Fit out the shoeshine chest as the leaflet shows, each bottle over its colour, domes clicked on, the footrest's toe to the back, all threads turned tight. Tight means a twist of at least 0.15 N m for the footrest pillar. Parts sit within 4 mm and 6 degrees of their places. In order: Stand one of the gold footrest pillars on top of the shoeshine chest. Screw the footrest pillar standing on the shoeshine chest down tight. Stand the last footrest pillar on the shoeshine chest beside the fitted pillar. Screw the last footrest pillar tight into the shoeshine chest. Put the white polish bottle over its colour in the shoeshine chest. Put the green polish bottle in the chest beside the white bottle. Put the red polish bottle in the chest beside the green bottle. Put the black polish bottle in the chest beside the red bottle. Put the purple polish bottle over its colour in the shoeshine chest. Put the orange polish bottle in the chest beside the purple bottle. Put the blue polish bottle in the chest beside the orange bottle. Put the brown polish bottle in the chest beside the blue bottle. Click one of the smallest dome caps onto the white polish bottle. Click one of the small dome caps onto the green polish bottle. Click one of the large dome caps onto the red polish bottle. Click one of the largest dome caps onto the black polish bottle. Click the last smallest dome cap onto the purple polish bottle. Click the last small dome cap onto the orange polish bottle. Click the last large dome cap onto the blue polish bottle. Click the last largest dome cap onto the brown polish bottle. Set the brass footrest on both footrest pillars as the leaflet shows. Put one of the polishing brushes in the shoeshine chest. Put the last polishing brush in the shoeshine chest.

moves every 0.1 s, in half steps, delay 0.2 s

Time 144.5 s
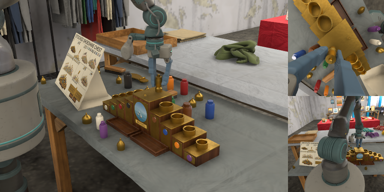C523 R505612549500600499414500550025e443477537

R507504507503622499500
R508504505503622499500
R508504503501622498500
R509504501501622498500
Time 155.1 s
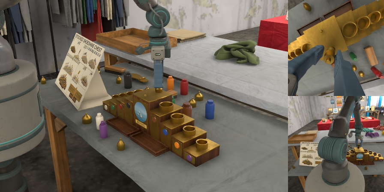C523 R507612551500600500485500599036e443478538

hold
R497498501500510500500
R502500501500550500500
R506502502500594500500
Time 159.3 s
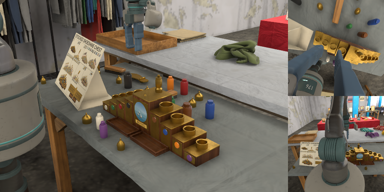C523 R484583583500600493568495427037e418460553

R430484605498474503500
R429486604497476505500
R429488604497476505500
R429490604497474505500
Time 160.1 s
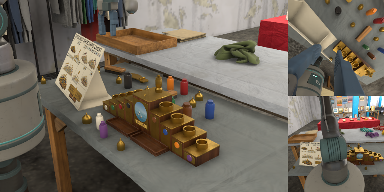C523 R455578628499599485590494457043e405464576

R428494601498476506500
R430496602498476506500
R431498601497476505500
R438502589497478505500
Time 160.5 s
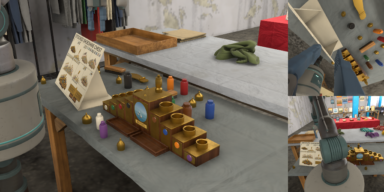C523 R440577650499598482596497474043e400473589

R448504574500482504500
R462508552500486504500
R474510533501492503500
R488508516501496503500
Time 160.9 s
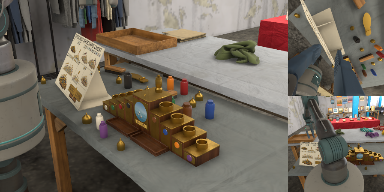C523 R429578669499598479599499489043e396484600

hold
R499496497
hold
R498496496501500498500
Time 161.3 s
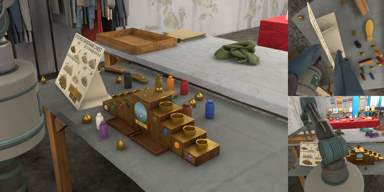C523 R426580672498598479600500492043e395486602

R499498497
B502503500
B506512500
B513524500
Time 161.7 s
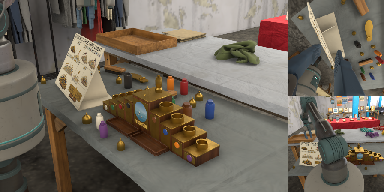C523 R426580672498598479600500492043e395486602

B520537500
B525546501
B528552501
B529554501
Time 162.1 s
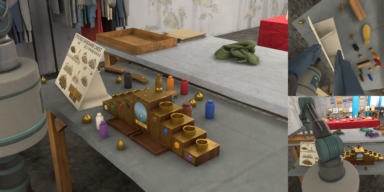C523 R427580685498598479600500492043e396486618

B528552500
B525546500
B521538501
B515527501
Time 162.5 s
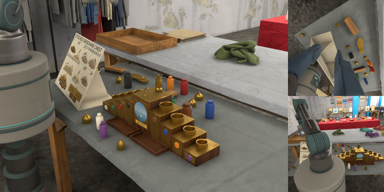C523 R428580711498598479600500492043e397486642

B507514500
hold
hold
hold
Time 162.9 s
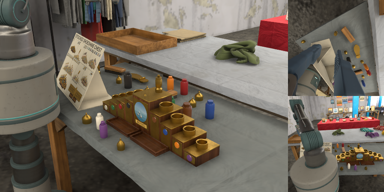C523 R428580722498598479600500492043e397485650

hold
hold
hold
hold
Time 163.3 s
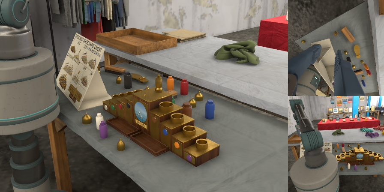C523 R428580721498598479600500492043e397486651

R500518496
R500544496
R502572494
R502590494
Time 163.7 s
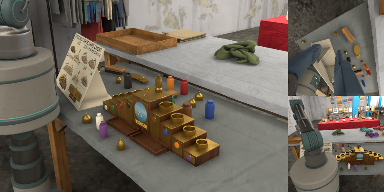C523 R428583721498598479600500492043e397488652

R502606494
R503614495
R502616494
R500614496
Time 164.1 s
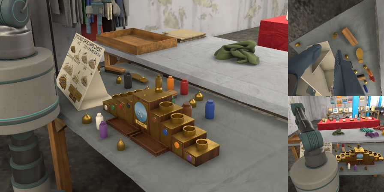C523 R429603721498598479600500492043e400498656

R499600497503502499500
R499584497
R499562497
R498544496
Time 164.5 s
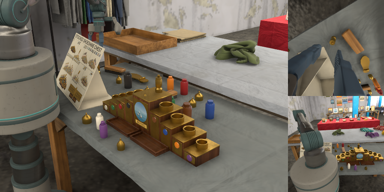C523 R429626720498598479600500491043e402511661

R499520497
R499504497
hold
hold
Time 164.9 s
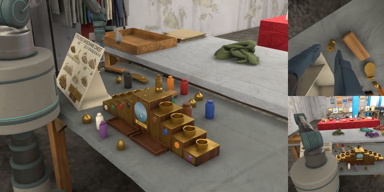C523 R429635720498598479600500491043e402515662

hold
hold
hold
R500496496
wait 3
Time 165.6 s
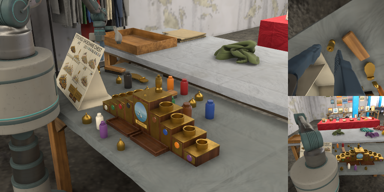C523 R429635720498598480600500491043e402515662

R492526490499498502500
R488556485
R489566488
R492552495
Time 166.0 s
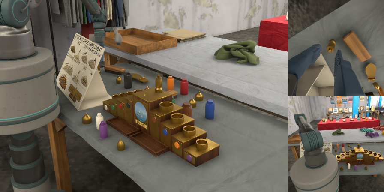C523 R428641719498598479600501492043e402518663

R493532496
R495516497
R497504498
hold
